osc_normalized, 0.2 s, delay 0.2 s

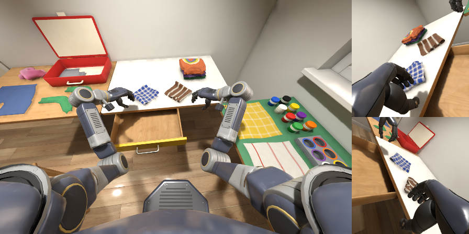R 550 -128 852, 15 19 -97, 60 76 24, 52, tips 15 13 125, 21 80 126, 4 81 125, -12 81 121, -27 83 109. L 563 268 850, 22 -15 -96, -81 52 -26, 32, tips 15 -23 124, 21 -71 125, 4 -70 125, -12 -71 122, -27 -73 109. Base. Head 0 54. Camera 106 1 1351, 58 0 -81, 0 -100 0

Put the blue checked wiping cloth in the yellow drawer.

[0.000, 0.000, 0.000, 0.000, 0.000, 0.000, -0.09, 0.000, 0.000, 0.000, 0.000, 0.000, 0.000, 0.000, 0.000, 0.000, 0.000, 0.000, 0.000, 0.000, 0.000, 0.000, 0.119, -0.008, -0.024, 0.011, 0.012, -0.023, 0.34, 0.000, 0.000, 0.000, 0.000, 0.000, 0.000, 0.000, 0.000, 0.000, 0.000, 0.000, 0.000, 0.000, 0.000, 0.000, 0.000, 0.000, 0.000, 0.000, 0.000]
